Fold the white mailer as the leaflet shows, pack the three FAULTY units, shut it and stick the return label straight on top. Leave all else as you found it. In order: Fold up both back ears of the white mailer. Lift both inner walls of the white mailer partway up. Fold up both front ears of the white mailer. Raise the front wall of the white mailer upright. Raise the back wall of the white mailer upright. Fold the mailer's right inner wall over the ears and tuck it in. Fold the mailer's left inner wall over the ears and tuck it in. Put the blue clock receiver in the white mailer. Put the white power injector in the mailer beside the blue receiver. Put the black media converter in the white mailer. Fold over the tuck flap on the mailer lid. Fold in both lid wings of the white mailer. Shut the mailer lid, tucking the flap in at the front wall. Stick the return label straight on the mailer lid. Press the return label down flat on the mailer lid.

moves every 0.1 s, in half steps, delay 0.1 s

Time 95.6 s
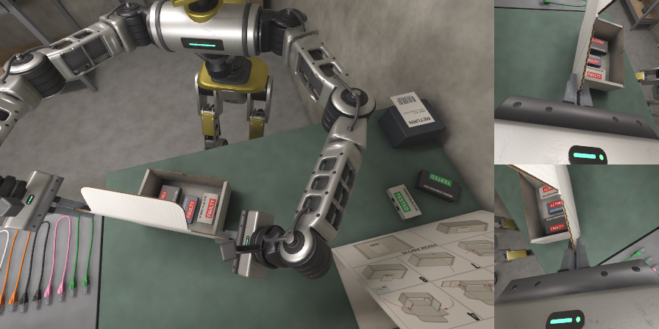C566 R401620276554584493481504402002e368587351 L475625263427567517519496598003e544595319

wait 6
R503498508500516500500 L502500506499484498500
R504498514501532502500 L500500512499468498500
R506498517501538502500 L501500516499462498500
R505498516501538502500 L500500514499462498500e556480531
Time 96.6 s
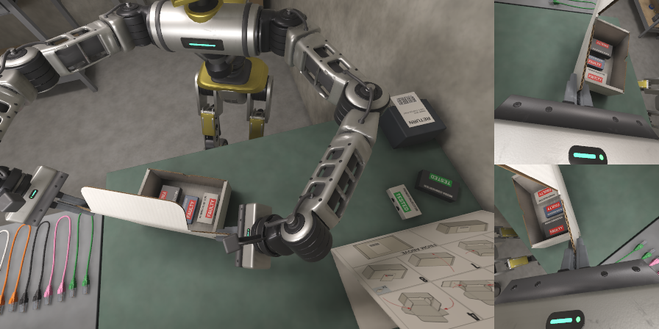C566 R402620278552584485467504406002e363587355 L475625264426567505504496600003e551594322

R508498516500538500500e465482542 L499500513499462498500
R508498516498538501500 L497500514499462498500
R510498515498538501500 L497500514497462499500
R510500515498538501500 L497502514497462499500
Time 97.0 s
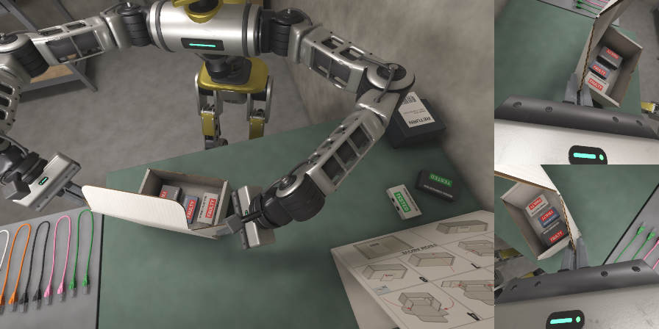C566 R403620281545584470442502418002e355583364 L475625267428567483475498597003e562590329

R512498514498538501500 L497502514497462499500
R513500513498538501500 L494502513497462499500
R512500511498540501500 L494502513499462498500
R512500511498538501500 L493502512499464498500
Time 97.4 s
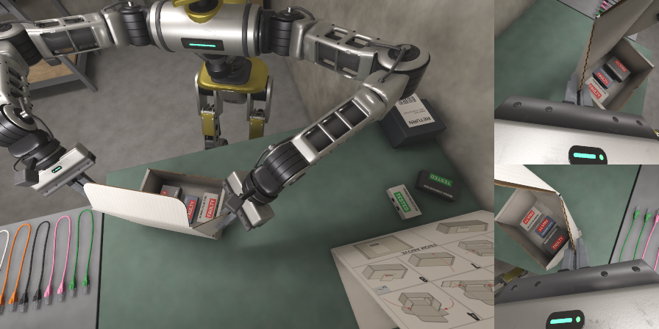C566 R406620284534584457422500438002e352580370 L474625270436566462449500586003e567584334

R513498508500538500500 L492502510502464499500
R514500507500538500500 L492502510502462499500
R516500506500538500500 L490502511502460499500
R516500506500538500500 L489502509499462498500
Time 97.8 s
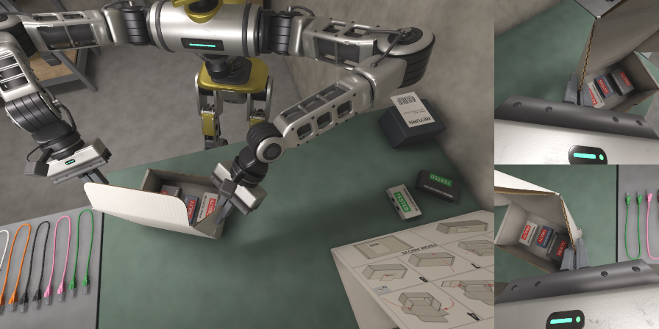C566 R409620286520583448407499462002e353576372 L472625272448566445428500569003e565577335

R516500506500538500500 L488502508500462500500
R516500506497538499500e527468487 L490502507498462501500
R517500503496538501500 L490504507498462501500
R517500503494538499500 L490504507496462501500
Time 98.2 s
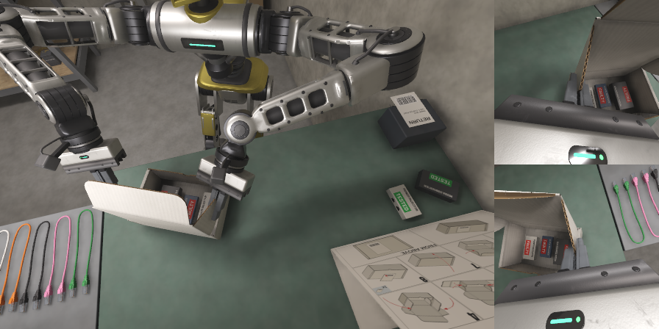C566 R412621287505582443401499490002e357570369 L470625274465565432411500546003e558574331

R516504506492536498500 L488506508492464503500
R515506509488534500500 L489508509488466503500
R515510512481528500500 L493512512482472505500
R512512514475522502500 L496514512476480506500e459506481
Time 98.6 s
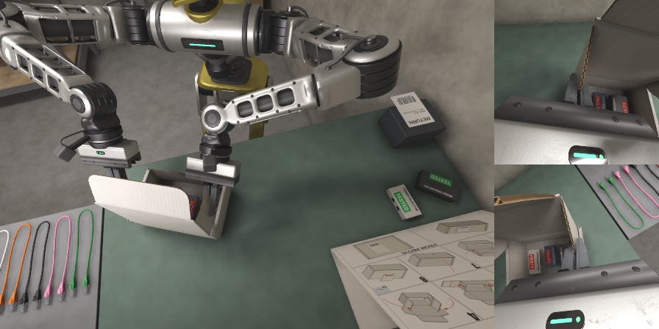C566 R415622289490577438401500516002e363565365 L468626276483558421402500521003e547573326

R506516517470510505500 L502518513471490507500
R502520518467500507500 L503518512467500505500
R501518516471494507500 L505518511471504502500
R500514512477494508500 L505516508477504501500
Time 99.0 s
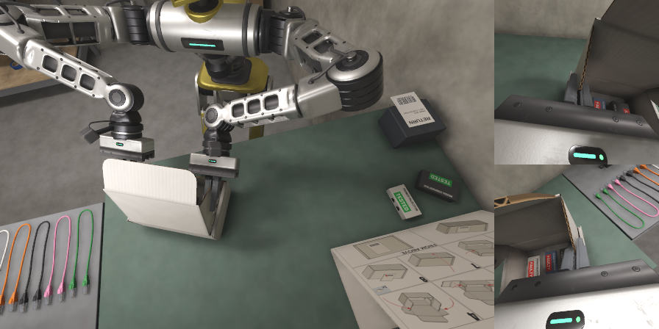C566 R417625292484560422402501521002e365566364 L468629279484538409401499517003e542576323

R499512510480494506522e498510494 L501516509481506500500e456464502
R500510507486496504500 L503512505486504500500e442430509
R499506506494498502500 L504506502494502499500e459454510
Le488488503
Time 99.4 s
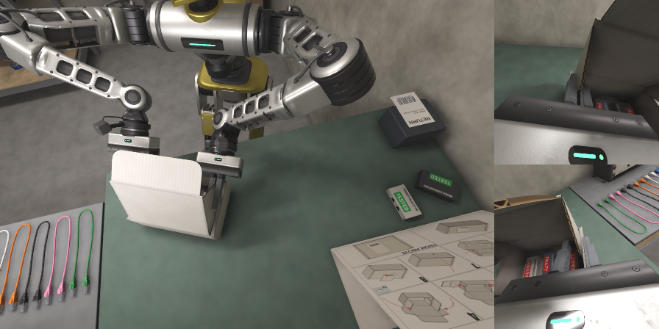C566 R416628294485549414402500517024e364568363 L468631280480525405402500520003e535572322

hold
R502498513501498502500
R505498533
R508496545501496502500
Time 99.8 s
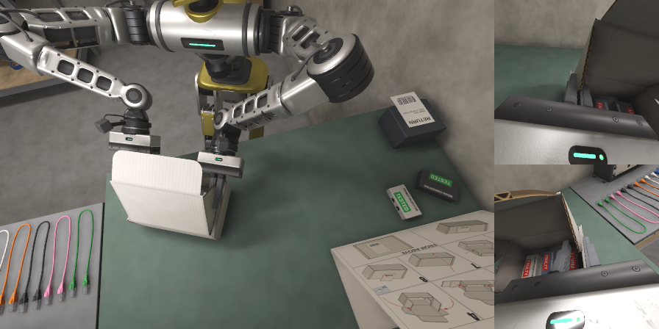C566 R417628296485549414401499516024e363569363 L468631280480525405402500521003e533570323

R507496548501496502504
R498490537506490506500e485482529
R485482521514480510504
R476474511519474514500
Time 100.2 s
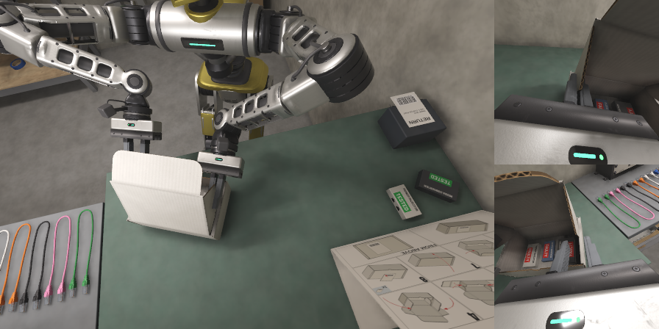C566 R417626305489551415401495510032e361567367 L468631280480525405402500521003e533570323

R475472509520472513503
R478470507520472513500
R481470503520472513503e469504556
R484468498520470516500e479506540
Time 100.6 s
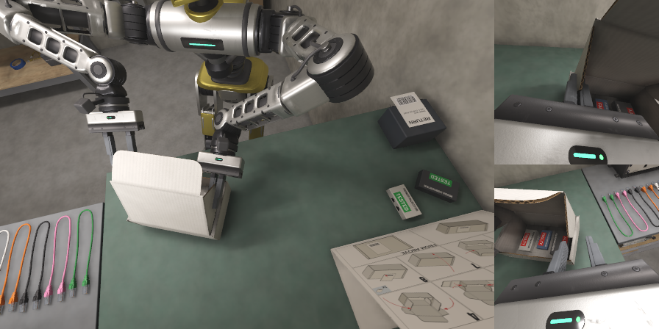C566 R412620307500563422402486489038e353564382 L468631280480525405402500521003e533570323

R488466496520470516503
R495464492520472513500
R497464488520472513503
R501464483520470516500
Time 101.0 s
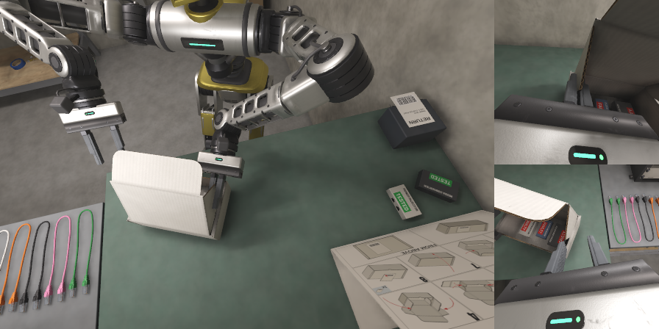C566 R410612306508574433408480466044e350563388 L468631280480525405402500521003e534570323

R504462481520470516500
R507462478520472513500
R507460478520472513505
R507460478520470513500
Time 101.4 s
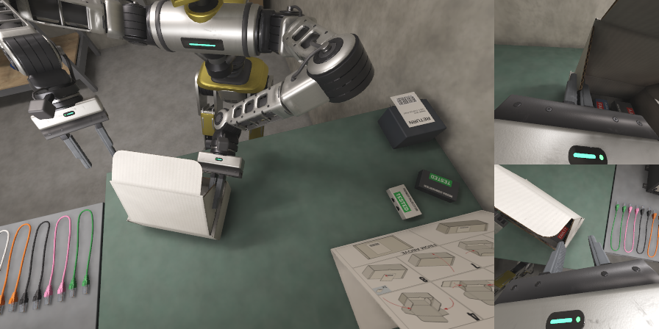C566 R411604301513584447420478444049e354560384 L468631280480525405402500521003e534570323

R507460478519470514503
R509464477519470514500
R515468479520472516500
R520476480520472516500
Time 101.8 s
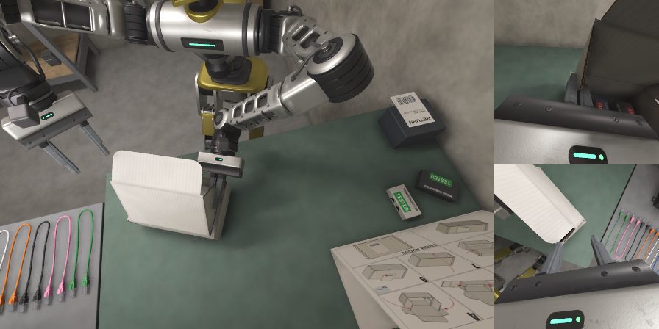C566 R412596297514592464437480425052e361557376 L468631280480525405402500521003e534570323

R529482479519472514504e561486451
R537492480520472513500e567490449
R548502483520472513500e575498446
R555510481519472514500
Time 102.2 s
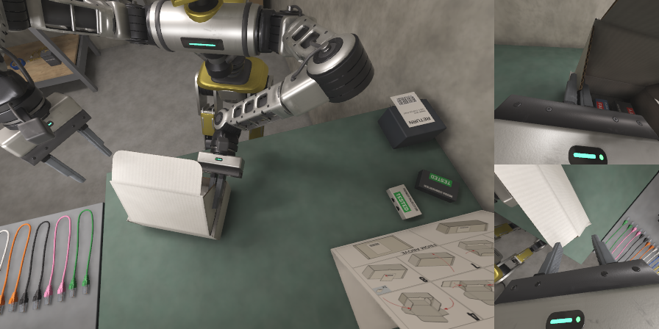C566 R419593293510598481456487411056e374555365 L468631280480525405402500521003e533570323

R559514481519472514504
R559520481518472512500
R556530483518474512500
R537528488513482508500
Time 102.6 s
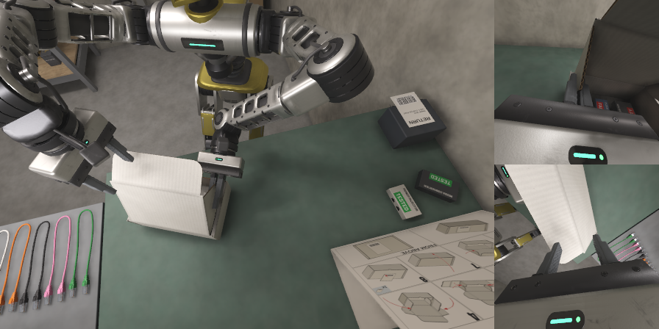C566 R432596289503600496476497403060e392557353 L468631280480525405402500521003e534570323

R516514495
R502502499
hold
hold
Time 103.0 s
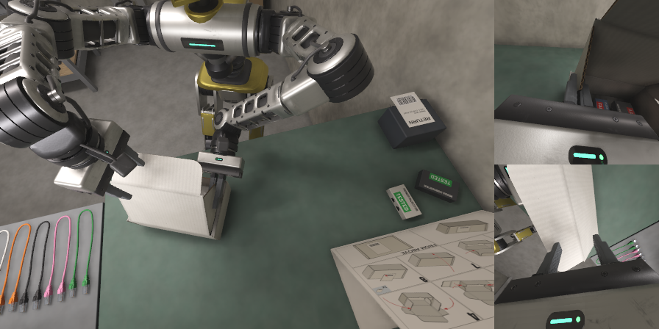C566 R435599288500600500482500402060e400560349 L468631280480525405402500520003e534570323

hold
hold
R499502498
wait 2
R499500498
hold
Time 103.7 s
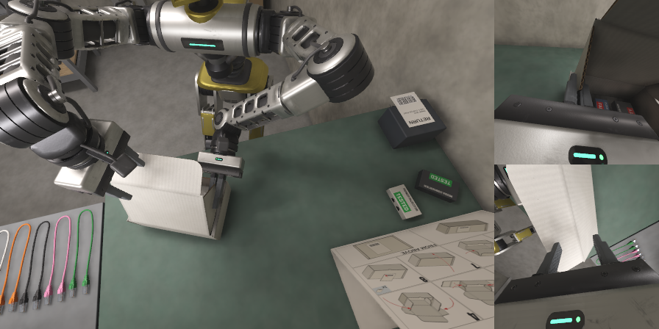C566 R435599288500600500481500402060e400560349 L468631280480525405402500521003e534570323

R500504500
R502514506
R499526510
R500532512
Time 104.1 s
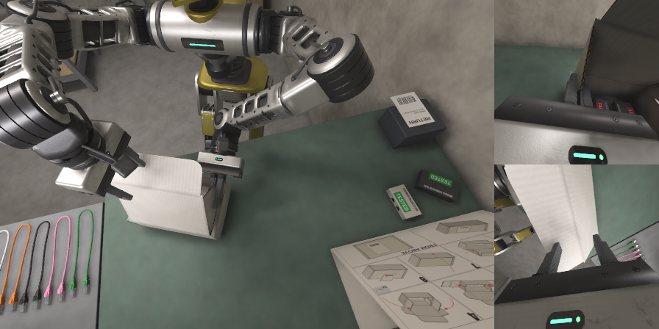C566 R435600288500600500482500402060e399561349 L468631280480525405402500521003e534570323

R501534509
R501536504
R499538498
R498538494
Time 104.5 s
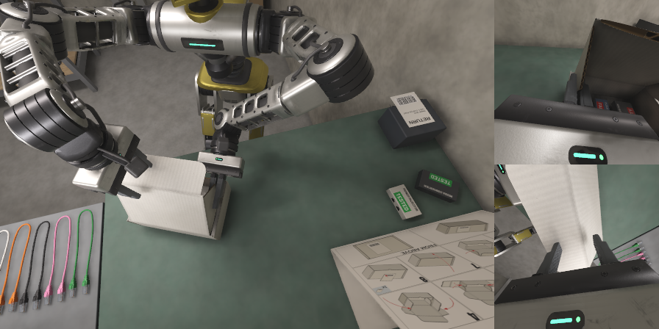C566 R436607290501600500481500402060e395562349 L468631280480525405402500521003e534570323

R499538491499500503496
R497538488
R497536488500500500485
R499524491
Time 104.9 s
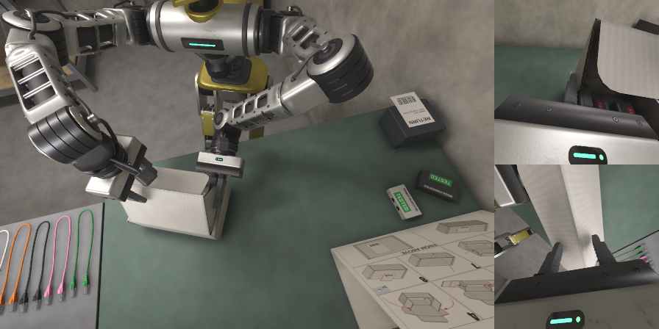C566 R435614289500600500481500402056e394564348 L469631280480524405402501521003e533570323

R499516496500500500497 L499502498502500499519
hold
hold
hold
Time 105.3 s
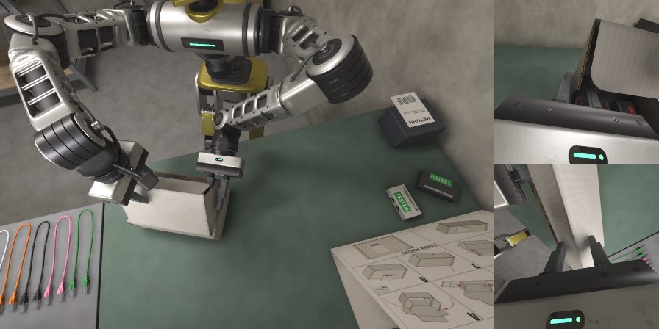C566 R435616288500600499481499402044e394565347 L469631280481525405402502520022e533570323

L501498504504500499500
L505498526515502497500
L510498548526504495503
L512498559529504493500e529464526
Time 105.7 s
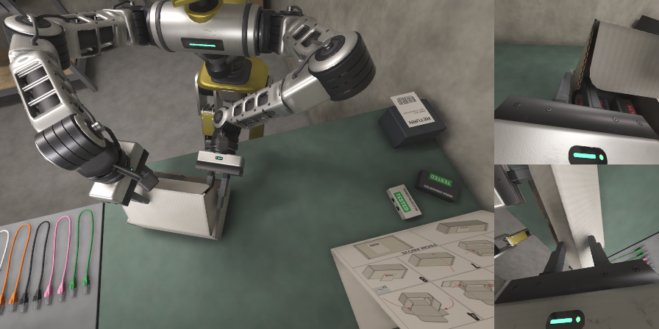C566 R435616288500600500481500402043e394566347 L469631282481530406402501521022e535569324

R501508502497500502500e496492505 L519496552527506490504e536468529
R502516511483500504500e474478519 L548492519519510474500e577490533
R504526521470500505500e457468533 L576486489510518457500e613516541
R505532526464500507500 L586486475507524452500e625534552
